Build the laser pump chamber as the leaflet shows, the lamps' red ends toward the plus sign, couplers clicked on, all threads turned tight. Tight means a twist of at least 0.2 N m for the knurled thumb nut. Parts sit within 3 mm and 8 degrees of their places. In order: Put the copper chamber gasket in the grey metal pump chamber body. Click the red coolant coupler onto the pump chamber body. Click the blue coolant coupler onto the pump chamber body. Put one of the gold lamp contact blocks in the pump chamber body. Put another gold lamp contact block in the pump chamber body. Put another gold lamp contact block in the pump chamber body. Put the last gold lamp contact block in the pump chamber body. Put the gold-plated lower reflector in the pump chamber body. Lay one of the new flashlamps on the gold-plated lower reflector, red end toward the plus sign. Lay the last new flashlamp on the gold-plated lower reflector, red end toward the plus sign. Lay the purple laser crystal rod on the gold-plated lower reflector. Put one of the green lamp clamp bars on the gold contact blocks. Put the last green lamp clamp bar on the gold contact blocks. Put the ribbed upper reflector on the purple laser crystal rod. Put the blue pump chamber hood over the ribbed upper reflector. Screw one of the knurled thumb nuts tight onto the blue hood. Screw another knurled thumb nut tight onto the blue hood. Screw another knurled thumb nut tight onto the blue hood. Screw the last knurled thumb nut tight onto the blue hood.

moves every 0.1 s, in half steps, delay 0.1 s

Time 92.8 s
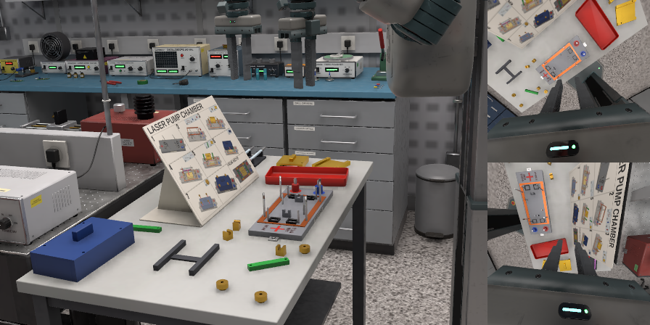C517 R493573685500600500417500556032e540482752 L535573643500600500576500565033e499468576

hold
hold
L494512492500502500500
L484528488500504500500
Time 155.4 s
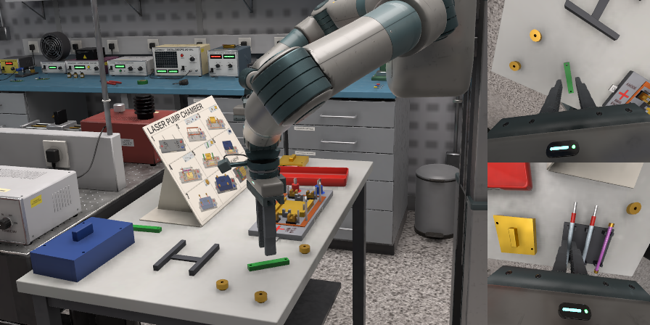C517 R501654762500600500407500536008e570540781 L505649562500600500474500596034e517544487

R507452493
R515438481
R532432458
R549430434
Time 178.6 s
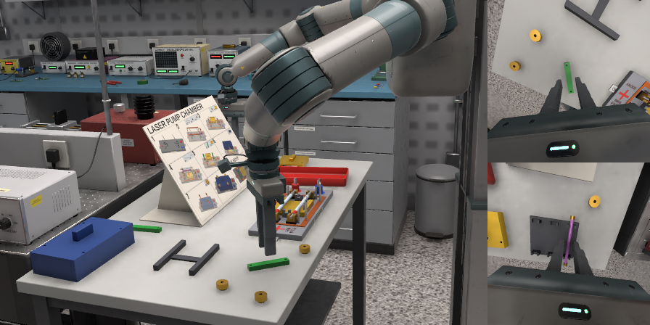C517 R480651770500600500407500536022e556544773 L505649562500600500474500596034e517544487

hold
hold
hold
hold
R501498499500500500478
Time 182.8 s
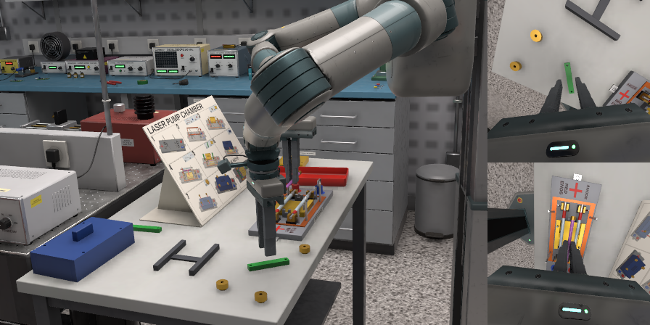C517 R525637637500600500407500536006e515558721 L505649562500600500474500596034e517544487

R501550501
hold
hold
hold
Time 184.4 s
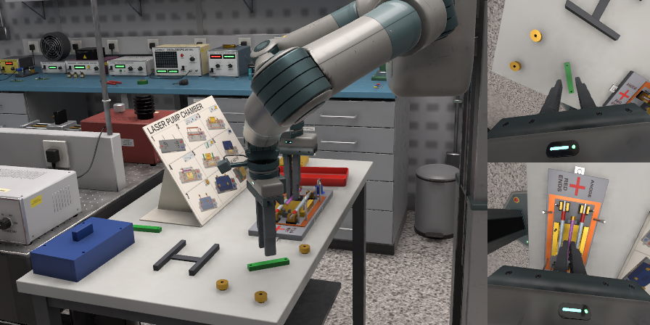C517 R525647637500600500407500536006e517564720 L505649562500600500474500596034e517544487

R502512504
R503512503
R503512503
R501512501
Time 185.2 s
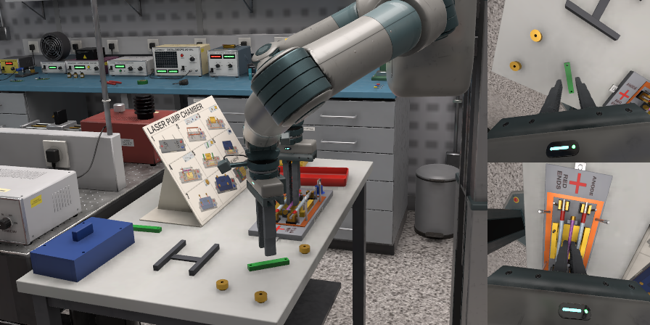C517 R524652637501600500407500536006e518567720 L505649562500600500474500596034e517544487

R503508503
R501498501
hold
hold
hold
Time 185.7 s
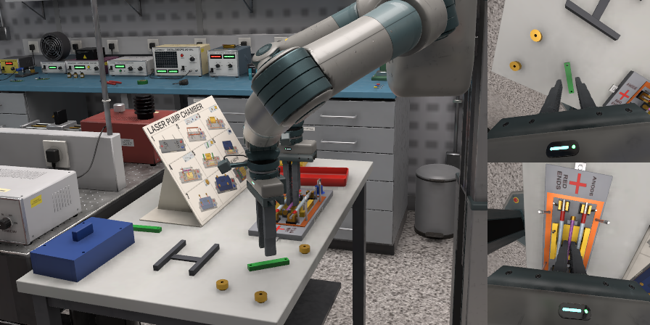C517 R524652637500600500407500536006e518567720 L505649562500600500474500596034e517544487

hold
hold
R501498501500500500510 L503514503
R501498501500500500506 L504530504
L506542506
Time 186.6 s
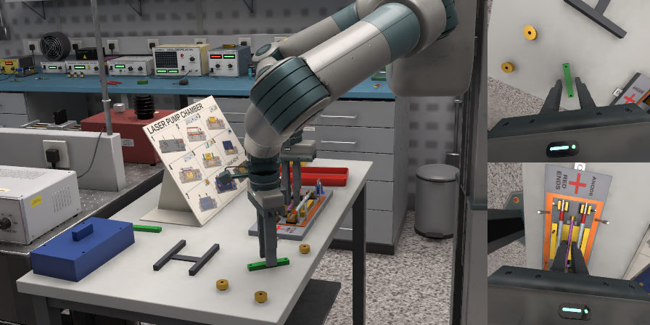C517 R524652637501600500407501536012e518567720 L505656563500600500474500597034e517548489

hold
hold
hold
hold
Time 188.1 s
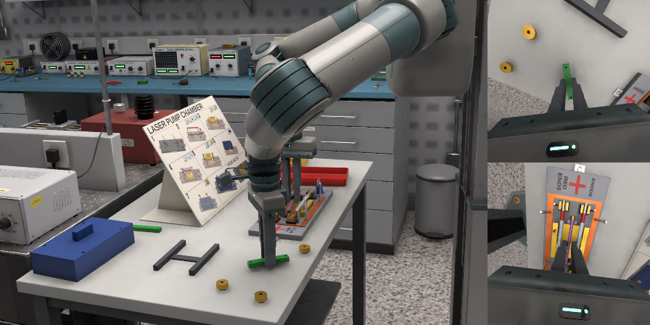C517 R524648637501600500407501536012e518566720 L505656563500600500474500597015e517548489

R502418504 L517440569500518500500
R502428510 L523442594500526500500
R501446531500498500500 L527444611500534500500e426494589
R497462555500498500520 L531450618500542500500e421494607
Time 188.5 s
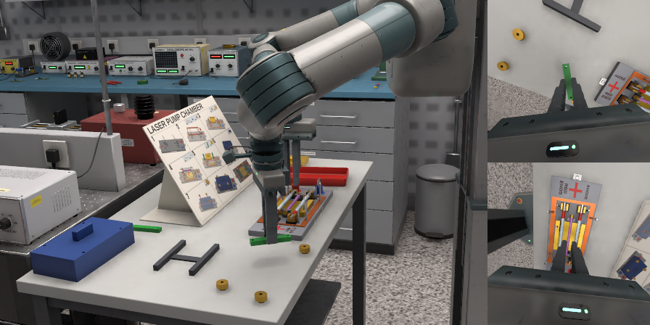C517 R524636638500600500407500536012e515559721 L508646574500600500484500599015e511546494

R495478589500496500500 L530456611500548500500
R493490615500496500500 L529464603499550499500
R492500633500494500500e568464629 L529466603500550500500
R492506642500492500500e581464632 L528468607500546500500
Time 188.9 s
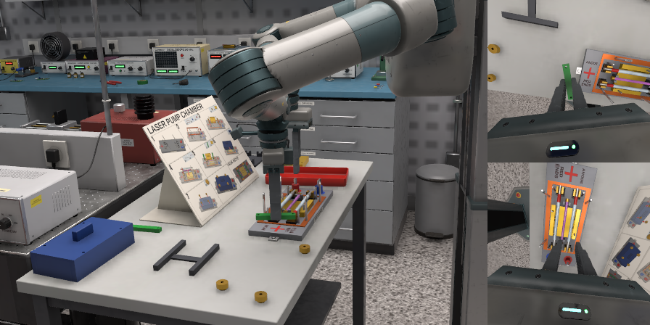C517 R523633652500600500406500534032e519554733 L512640591500600500509500600015e499545510

R492510647500490500500e591460631 L525470613500538500500
R492512650500488500500e601464623 L521474611500530500500
R492514650500486500500e606464615 L517482599500522500500
R492516650500486500500e609464603 L513494579500516500500
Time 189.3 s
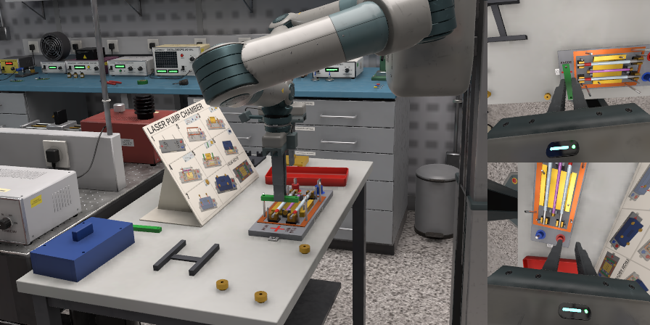C517 R521635675500600499404501528032e533548754 L515635609500600500530500595015e490545530

R491516649501484501500e607466591 L508512549
R489518647501484501500e607466582 L506526525503504500500
R488518646501484501500e602470570 L503538508
R486520642500486500500e596476559 L503542500
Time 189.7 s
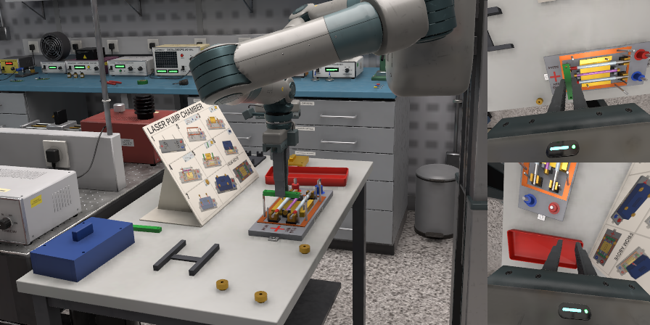C517 R519638699500600499402500520032e551542770 L516638617500600500535500594015e487546541

R485520632500486500500e582482545 L501532499
R487522618501488501500e566488532
R489524589501490501500e546494522
R493524562e526500511
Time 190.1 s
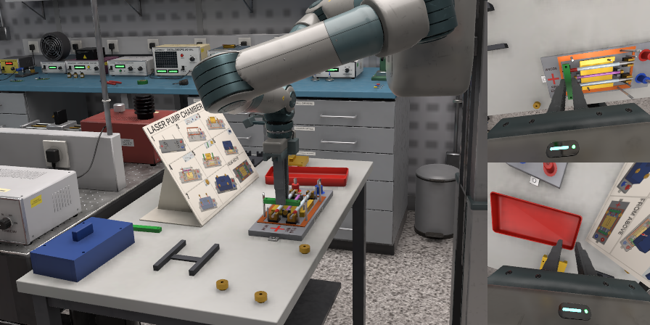C517 R517641720500600499401500513032e565539779 L517642617500600500535500594015e488550541

R498516534e510500504 L503500497499500501500
R499508516
hold
hold
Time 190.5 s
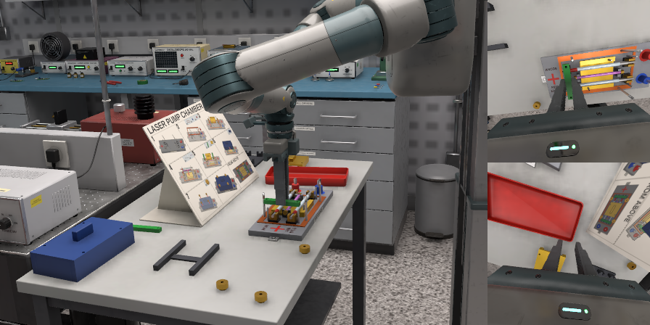C517 R516644726500600499401500511032e569538781 L517643617500600500535500594015e488550542

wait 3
R501496496 L501498496
R501496493 L500498494
hold
hold
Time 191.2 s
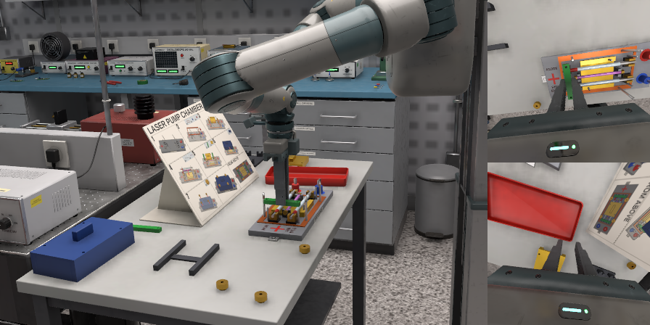C517 R516644726500600499401500511032e569538781 L516643617499600500535501594015e488550542

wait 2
L503500497500502500500
L504504496501502499500
L503508494
L503512494501502499500
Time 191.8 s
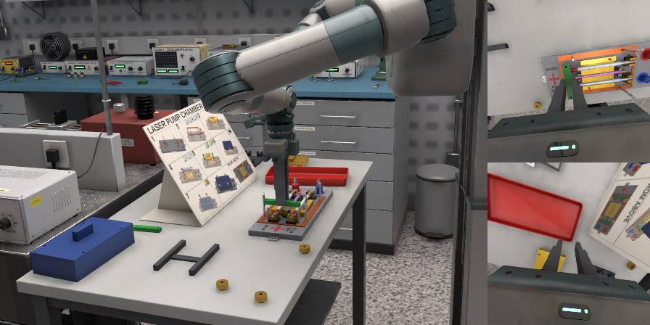C517 R516644726500600499401500511032e569538781 L517643617500600500536500593015e488550541

L501512496
L501512499
L501512499
L503512500
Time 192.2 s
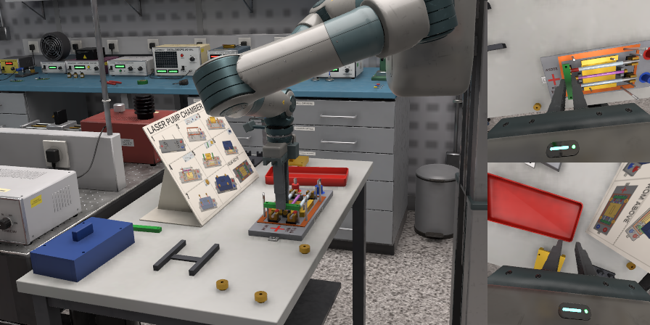C517 R516644726500600499401500511032e569538780 L517645616500600500536500593015e489552540

L503512497
L501512499
L500512497
L500512497
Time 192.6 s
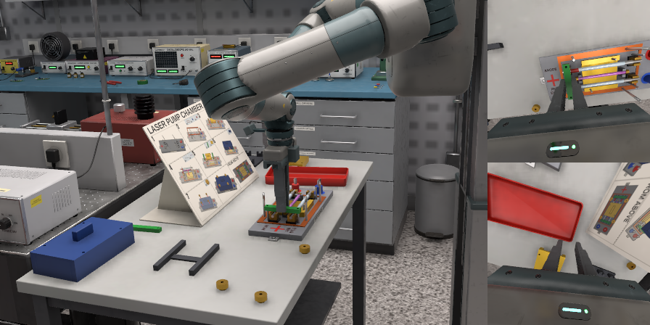C517 R516644726500600499401500511032e569538781 L517647617500600500536500593015e489553540

L500512497
L500514497e500504503
L500512497e499500504
Le499500504
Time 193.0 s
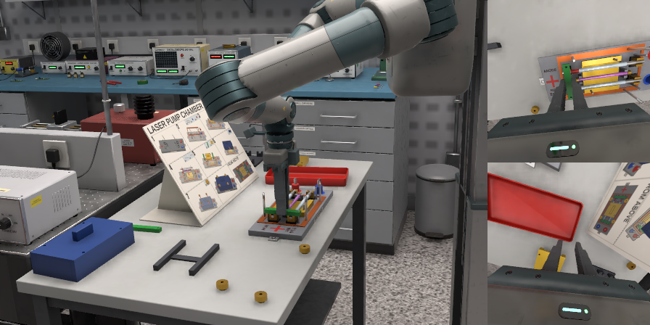C517 R516644726500600499401500511032e569538780 L517649617501600500536500593015e490554541

L501498499
hold
hold
hold
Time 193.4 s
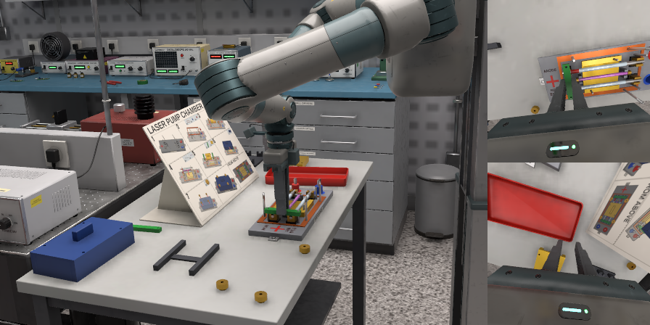C517 R516644726500600499401500511032e569538780 L517649617500600500536500593015e489554541

hold
hold
L501498499500500500510
L501496499500500500509
hold
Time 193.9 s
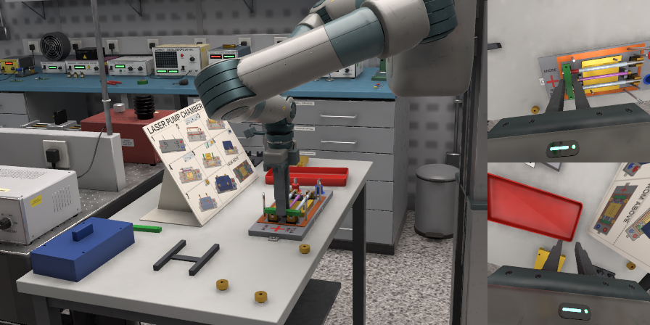C517 R516644726500600499401500511032e569538781 L517649617500600500536500593025e489554541

L501492496
L503482497
L503468497
L501448499
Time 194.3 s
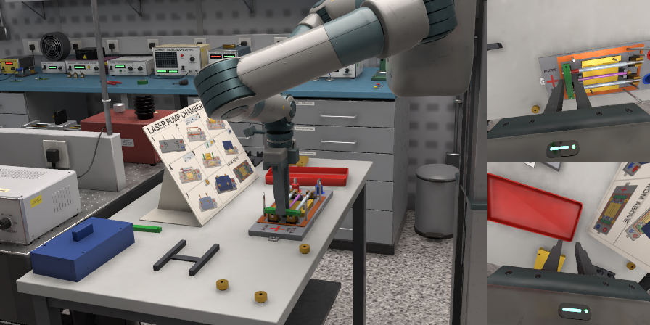C517 R516644726500600499401500511032e569538781 L517648617500600500536500593024e489553541

L501434499
L497432497
L493438496500498500500
L476452491500496500500
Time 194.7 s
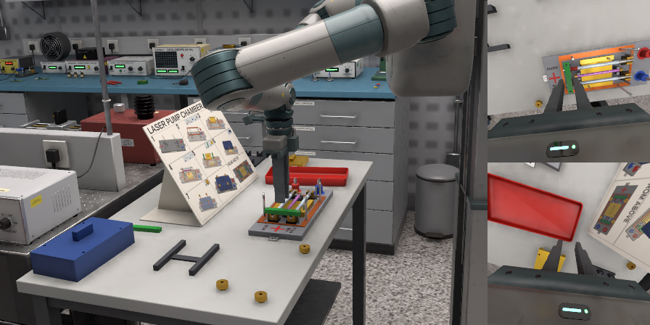C517 R516644726500600499401500511032e569538781 L516639617500600500536500593024e488548540

L456460486500492500510
L430470472500488500500e505458457
L409476463500486500500
L394480452500484500500
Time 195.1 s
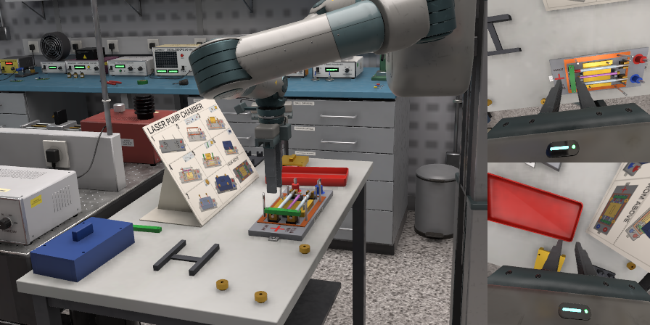C517 R516644726500600499401500511032e569538781 L511632615500600500533500594034e488542536

L393486445500484500500
L400492446501484501500
L415500450501486501500
L438508463
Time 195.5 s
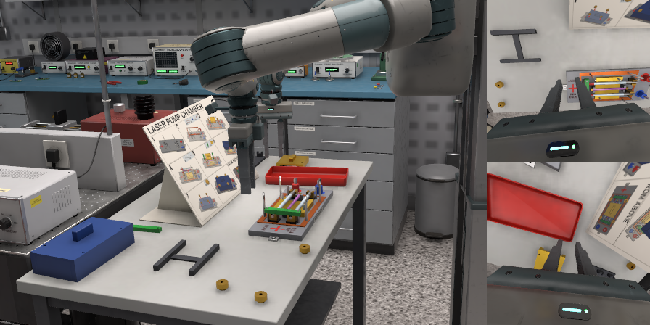C517 R516644726500600499401500511032e569538780 L494630607501600500525500597034e490537526

L460512476499494501500
L480512486
hold
hold
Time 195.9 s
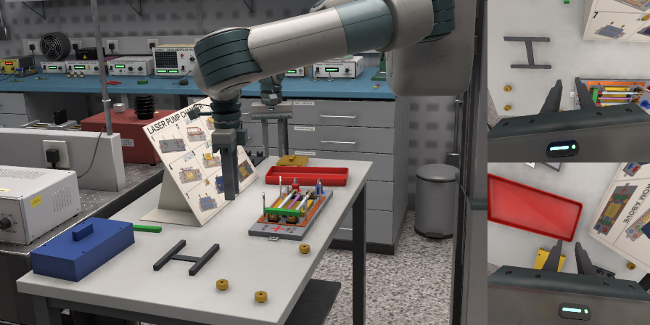C517 R516644726500600500401500511032e569538780 L485631602501600500520500598034e492537522

hold
hold
B501500495
B505499481
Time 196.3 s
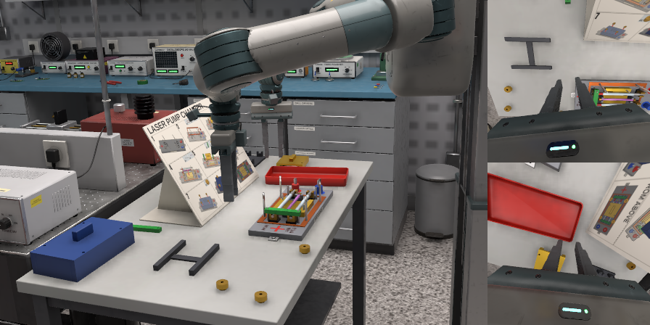C517 R516644726500600499401500511032e569538781 L485632602500600500520500598034e492537522

B510498463
B514498450
B516498445
B515498449
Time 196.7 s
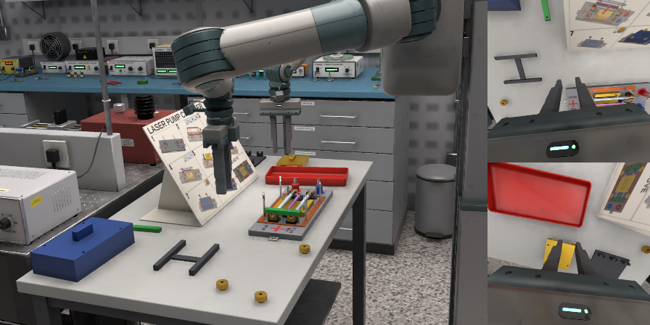C517 R524644738500600500403500522032e581538785 L479632619500600500532500595034e480537536

B510498462
B504499481
hold
hold
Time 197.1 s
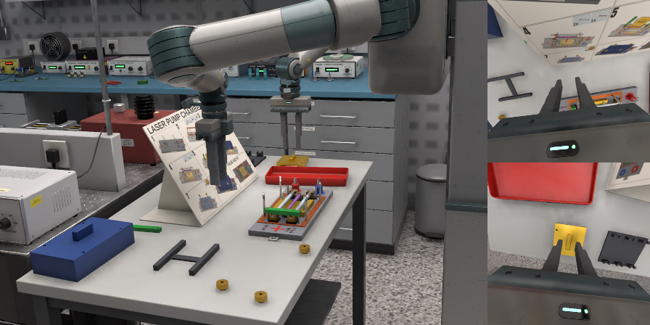C517 R532644748500600499405500531032e596538790 L476632634500600499540501592034e466537553

hold
hold
hold
hold
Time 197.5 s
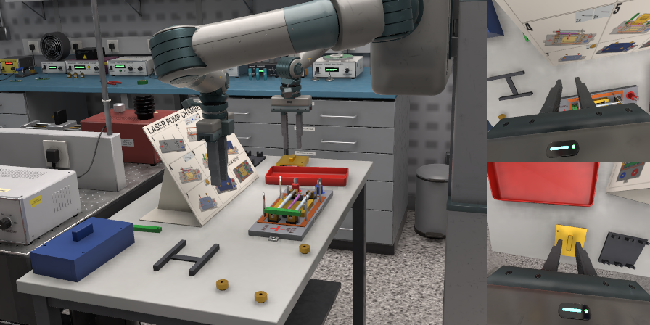C517 R532644747500600500405500531032e596538790 L476632633500600500540500592034e467537553

hold
hold
hold
hold
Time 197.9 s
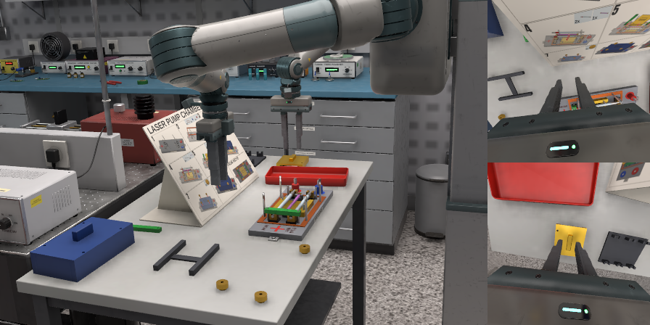C517 R532644748500600500405500531032e596538790 L477632633500600500540500592034e467537553

hold
hold
hold
L493486490
L481472485500498497500
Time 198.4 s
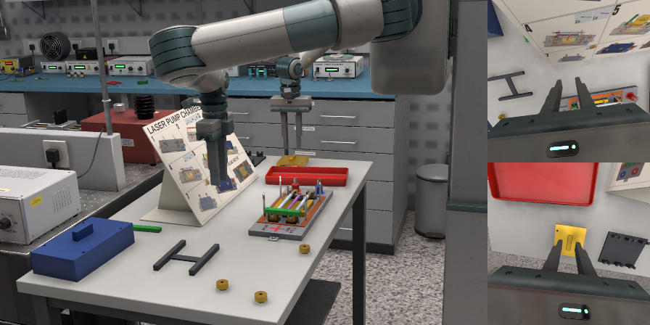C517 R532644748500600499405500531032e596538790 L476632633500600500540500592034e467537553

L464452474498496496500
L451436464498494493500
L435418455497494492500
L425408451497494489500
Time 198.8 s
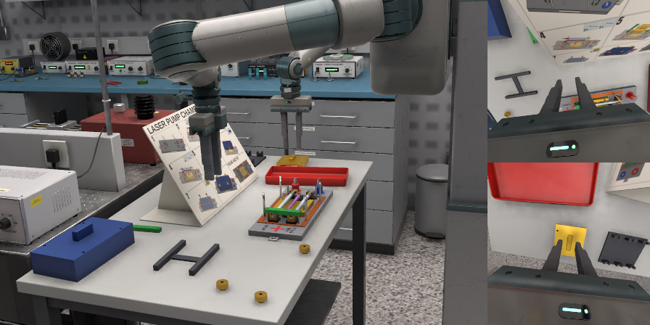C517 R532644748500600499405500531032e596538790 L472626630502600499539500592034e467533549

L413402455497494489500
L406406460497494489500
L395410469496496490500
L388418476496496490500e494458524
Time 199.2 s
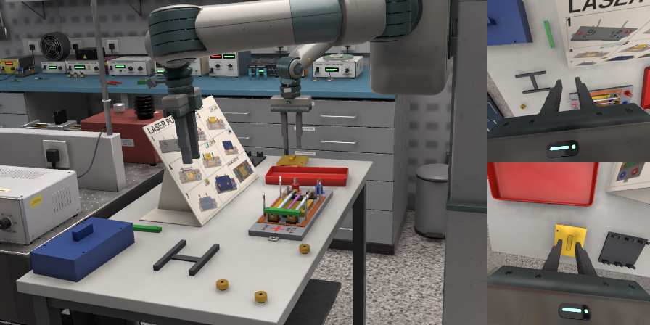C517 R532644747500600500405500531032e596538790 L458612623508600498536499593034e468525543

L385428484496496490500
L385440493496496490500
L394464498496498490500
L405490504497498492500
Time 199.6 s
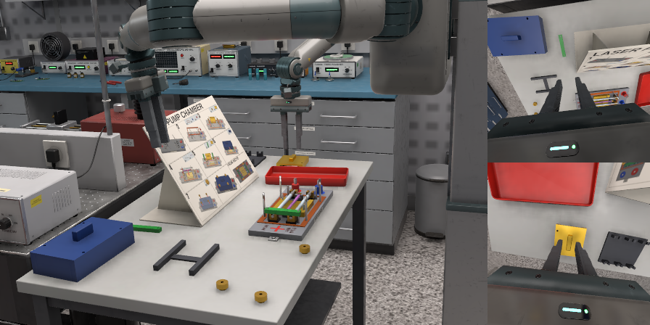C517 R532644748500600500405500531032e596538790 L440600620514599496533499594034e467520547

L420524506497498492500
L431554509496498493500
L442584511496498493500
L455612515496498493500
